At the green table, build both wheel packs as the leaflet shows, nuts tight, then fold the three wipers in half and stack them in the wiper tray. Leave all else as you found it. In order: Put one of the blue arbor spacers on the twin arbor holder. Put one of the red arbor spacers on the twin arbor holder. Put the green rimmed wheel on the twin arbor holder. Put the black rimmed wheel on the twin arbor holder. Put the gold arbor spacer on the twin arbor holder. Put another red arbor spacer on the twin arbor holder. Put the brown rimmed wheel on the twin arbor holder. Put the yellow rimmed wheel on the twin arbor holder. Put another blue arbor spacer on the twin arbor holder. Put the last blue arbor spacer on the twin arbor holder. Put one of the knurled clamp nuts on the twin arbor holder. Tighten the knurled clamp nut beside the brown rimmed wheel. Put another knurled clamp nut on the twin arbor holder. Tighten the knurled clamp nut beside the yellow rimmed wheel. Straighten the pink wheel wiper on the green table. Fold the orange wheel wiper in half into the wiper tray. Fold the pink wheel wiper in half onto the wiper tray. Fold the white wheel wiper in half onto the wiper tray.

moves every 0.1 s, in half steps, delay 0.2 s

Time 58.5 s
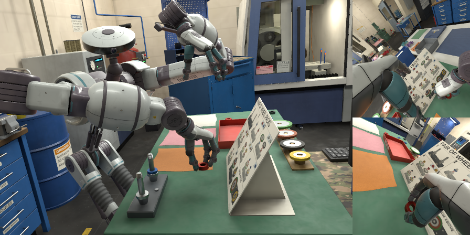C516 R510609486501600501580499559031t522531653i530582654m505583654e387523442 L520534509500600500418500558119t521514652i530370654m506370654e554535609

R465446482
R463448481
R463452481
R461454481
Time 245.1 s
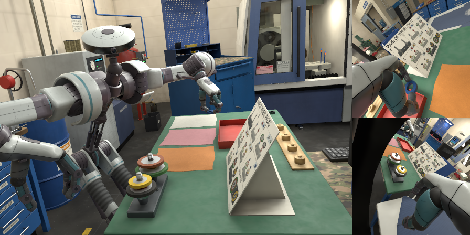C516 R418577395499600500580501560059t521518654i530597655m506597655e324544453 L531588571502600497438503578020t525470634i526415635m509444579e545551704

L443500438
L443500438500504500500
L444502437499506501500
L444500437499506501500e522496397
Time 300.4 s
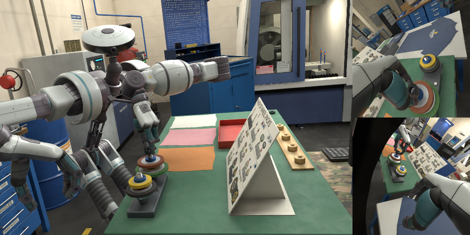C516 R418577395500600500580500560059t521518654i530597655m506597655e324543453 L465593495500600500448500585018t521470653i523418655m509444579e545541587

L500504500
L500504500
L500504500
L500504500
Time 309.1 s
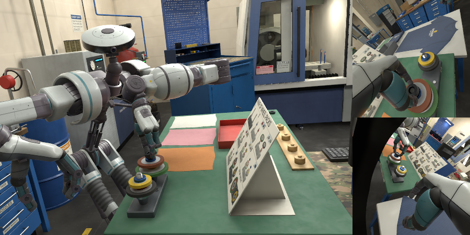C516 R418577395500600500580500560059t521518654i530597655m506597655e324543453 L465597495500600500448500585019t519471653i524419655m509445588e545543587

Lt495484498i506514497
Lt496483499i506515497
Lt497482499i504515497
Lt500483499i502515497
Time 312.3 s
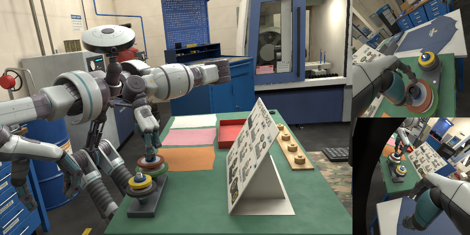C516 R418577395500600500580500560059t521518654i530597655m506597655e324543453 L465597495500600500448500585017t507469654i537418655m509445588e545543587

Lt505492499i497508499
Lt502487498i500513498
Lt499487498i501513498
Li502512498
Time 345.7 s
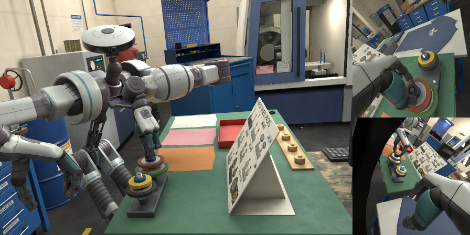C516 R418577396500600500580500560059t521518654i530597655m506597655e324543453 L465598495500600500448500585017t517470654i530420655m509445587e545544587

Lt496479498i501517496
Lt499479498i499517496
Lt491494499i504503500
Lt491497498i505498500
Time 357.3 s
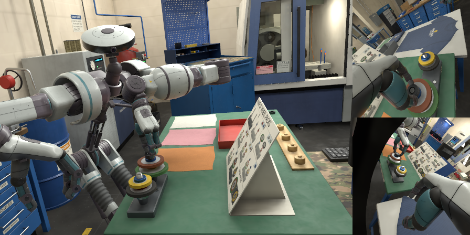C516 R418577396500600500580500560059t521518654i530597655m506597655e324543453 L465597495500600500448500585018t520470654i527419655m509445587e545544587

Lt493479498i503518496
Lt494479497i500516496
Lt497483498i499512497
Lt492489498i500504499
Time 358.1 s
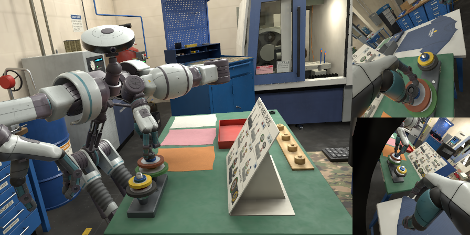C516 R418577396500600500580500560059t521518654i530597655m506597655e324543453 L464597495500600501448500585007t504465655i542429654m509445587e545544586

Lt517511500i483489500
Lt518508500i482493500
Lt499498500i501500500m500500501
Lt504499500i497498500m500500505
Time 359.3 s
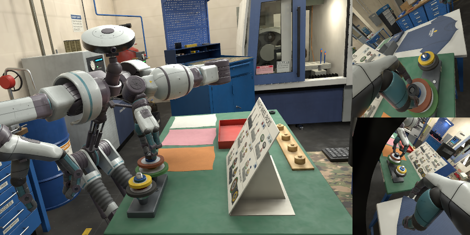C516 R418577395500600500580500560059t521518654i530597655m506597655e324543453 L465598495500600500448500585026t522474653i522410655m509445592e545544587

Lt499500500
L500502500
hold
L500502500
hold
L500502500
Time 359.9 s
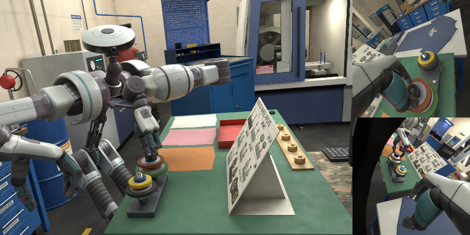C516 R418577395500600500580500560059t521518654i530597655m506597655e324543453 L465598495500600500448500585028t521476653i522409654m509445592e545544587

hold
L500502500
L500502500
hold
L500502500
hold
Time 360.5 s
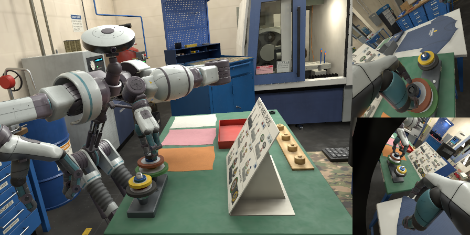C516 R418577395500600500580500560059t521518654i530597655m506597655e324543453 L465598495500600500448500585028t521476653i522409654m509445592e545544587

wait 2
L500498500
hold
L500496500
L500496500
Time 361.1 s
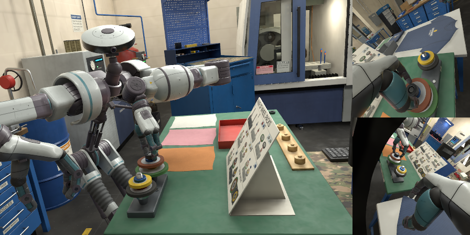C516 R418577395500600500580500560059t521518654i530597655m506597655e324543453 L465598495500600500448500585028t521476653i522409654m509445592e545545587

L500496500
L500496500
hold
hold
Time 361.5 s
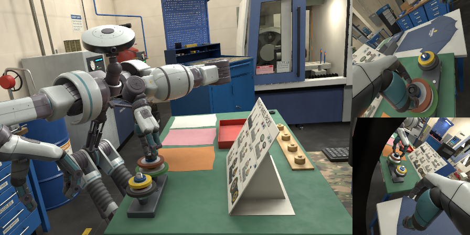C516 R418577395500600500580500560059t521518654i530597655m506597655e324543453 L465598495500600500448500585028t521476653i522409654m509445592e545544587

hold
Lt500497500i500502500
Lt500496500i501504500
Lt500496500
Lt500496500i500504500
Lt500501500i500503500
Lt500502500i500503500
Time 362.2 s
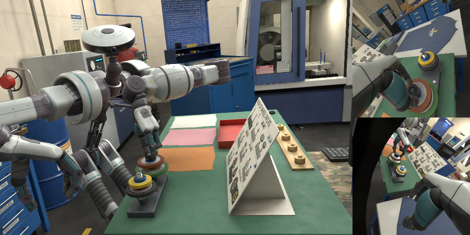C516 R418577395500600500580500560059t521518654i530597655m506597655e324543453 L465597495500600500448500585023t522472653i523413654m509445592e545544587

Li501504500
hold
Li500504500
Lt500497500i500501500
Lt500493499i500504499m500500498
Lt501489499i501508498m500501496
Lt501489498i501510497
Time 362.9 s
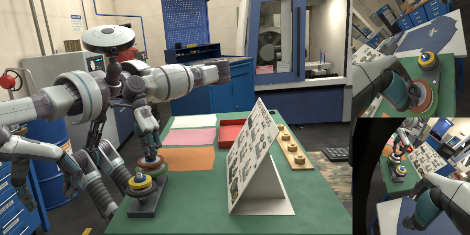C516 R418577395500600500580500560059t521518654i530597655m506597655e324543453 L465597495500600500448500585021t521473653i523418655m509445592e545544587

Lt501488498i502511497m500500496
Lm500500496
Lm500500496
Lm500500496
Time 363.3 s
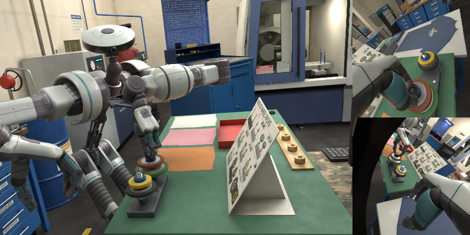C516 R418577395500600500580500560059t521518654i530597655m506597655e324543453 L465597495500600500448500585018t521471653i523419654m509446587e545544587

hold
Lm500500496
hold
hold
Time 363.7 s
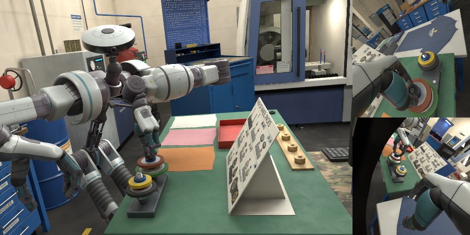C516 R418577395500600500580500560059t521518654i530597655m506597655e324543453 L465597495500600500448500585018t521471653i523419654m509446583e545544587

Lm500499498
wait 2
L500500500500506500500
L500500500500520500500
L500500500500528500500
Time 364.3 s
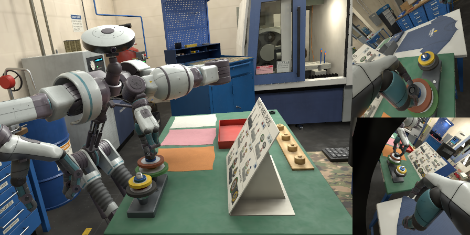C516 R418577395500600500580500560059t521518654i530597655m506597655e324543453 L465597495500600500448500585018t521471653i523419654m509445579e545544587

L500500500499532501500
L500500500499532501500
L500500500500534500500t497489498
L500500500500534500500
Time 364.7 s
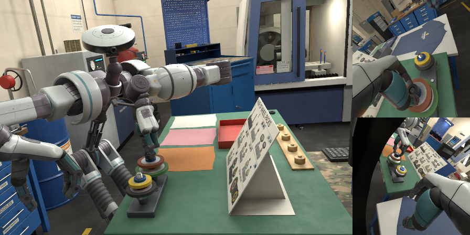C516 R418577396500600500580500560059t521518654i530597655m506597655e324543453 L465597495500600501463500593018t524470653i523418654m509445579e548545591

L500500500500534503500t493489498
L501502501500534503500
L504502501499532501500
L503502500500532500500
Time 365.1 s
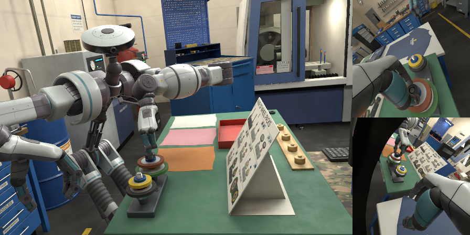C516 R418577395500600500580500560059t521518654i530597655m506597655e324543453 L464597495500600501486499599018t526470653i523418654m509445579e550548596

L503502500500532500500t491491497i502513497
L504500498500534500500
L503500500500534503500
L500500500500534503500
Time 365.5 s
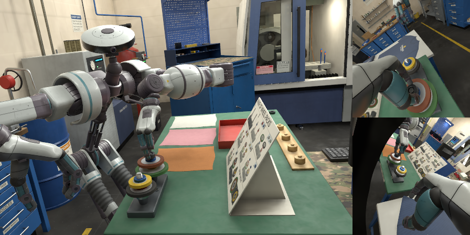C516 R418577396500600500580500560059t521518654i530597655m506597655e324543453 L464597495501600500508499600018t527469653i523418654m509445579e552550600

L499500501501534501500
L499500501500534500500
L503500500500532500500
L504500498500526500500
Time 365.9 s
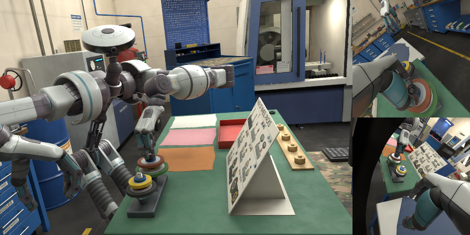C516 R418577396500600500580500560059t521518654i530597655m506597655e324543453 L464597495500600500532499595018t523470653i523418654m509445579e553552602

hold
hold
Lt492489497
hold
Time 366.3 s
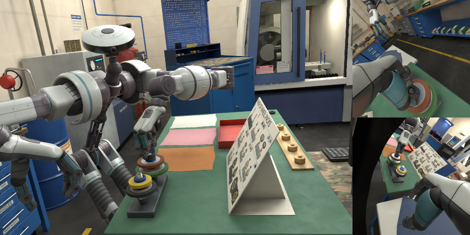C516 R418577396500600500580500560059t521518654i530597655m506597655e324543453 L463597495500600500547500588018t524470653i523419654m509445579e553554603

L504502498501512501500
L503502500500532500500
L503502500500548500500
L501502501500552500500
L499500501501554501500
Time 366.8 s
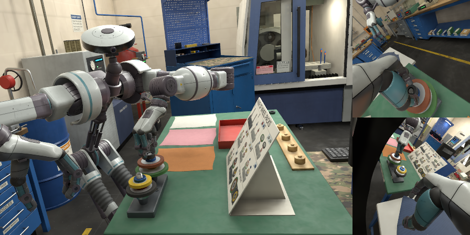C516 R418577396500600500580500560059t521518654i530597655m506597655e324543453 L463597496500600500556500583018t523470653i523419654m509445579e553555603

L500500500503560500500
L501502499503566500500
L501502499500570500500
L503502497500574500500
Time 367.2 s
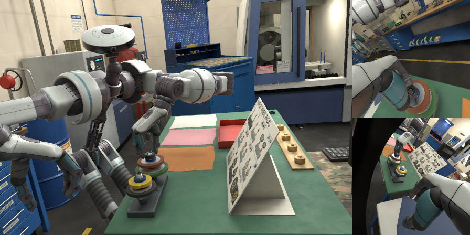C516 R418577396500600500580501560059t521518654i530597655m506597655e324543453 L463597497500600500583500556017t522470653i523419654m509445579e551561599

L500502497501578499500
L499502499503580500500
L499500499503578500500
L500500497501576499500t498490498i501507498
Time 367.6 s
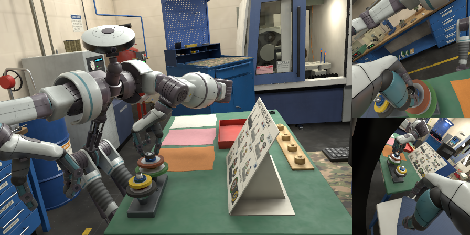C516 R418577396499600500580501560059t521518654i530597655m506597655e324543453 L463597497500600499600500507016t524470653i523421654m509445579e545567589

L497500497501576499500
L497500497501572499500
L496500496501560499500t492493498
L494500498500548497500t491492498i501505499
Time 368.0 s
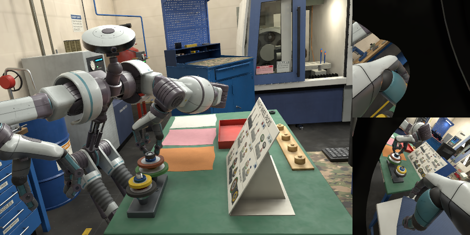C516 R418577396499600500580501560059t521518654i530597655m506597655e324543453 L464597499499600500589501455011t530467652i524425653m509445579e538569577

L493500499500544497500t490493499
L494498498500546497500
L494498498503546497500t489493499i500504499
L493500499501542499500t489493499i500504500
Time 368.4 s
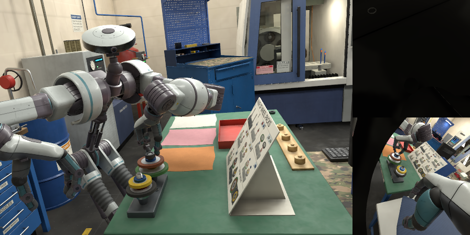C516 R418577396499600500580501560059t521518654i530597655m506597655e324543453 L465597499499600499567500426007t533464652i525428652m509445579e532569569

L490500499501536499500
L492498500500534497500
L492498500500534497500
L492498500500536500500t489492498i501505499
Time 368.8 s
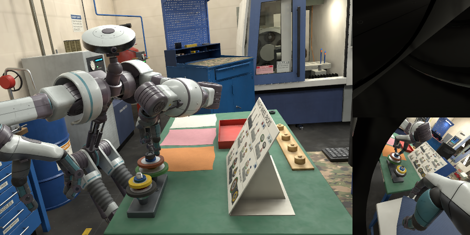C516 R418577395499600500580501560059t521518654i530597655m506597655e324543453 L466597499499600500544501410003t534461652i525431653m509445579e529564565

L490498499500534500500
L490498502500534500500t488492498
L492496503499538499500i500503499
L492496503500542497500t488493499i500503499
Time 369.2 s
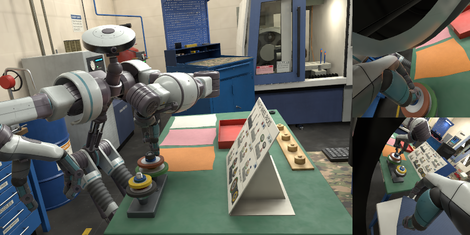C516 R418578395499600500580501560059t521518654i530597655m506597655e324543453 L467597500499600500522501402000t535459652i525434652m509445579e528551563

L492496500500544497500
L493496502500544500500t488494499i500502500
L493496505500544500500t487494499i500502500
L492498503500542500500i500503499
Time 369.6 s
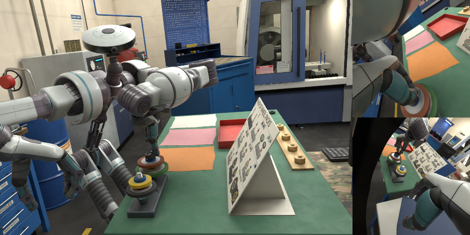C516 R418578395499600500580501560059t521518654i530597655m506597655e324543453 L468597500500600500495500400000t535455652i526436652m509445579e525539561

L489498503500528497500t487494498i500503499
Li500503499
L488498505500504500500
hold
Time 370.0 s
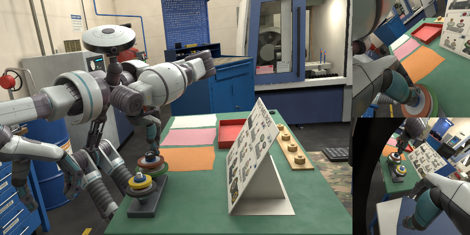C516 R418578395499600500580501560059t521518654i530597655m506597655e324543453 L469597499500600500470500405000t536452651i526437652m509445579e523531560

hold
L496498502500500500500t492497499
Lt491503501i499495501m500500502
Lt489514502i497482503m500501509
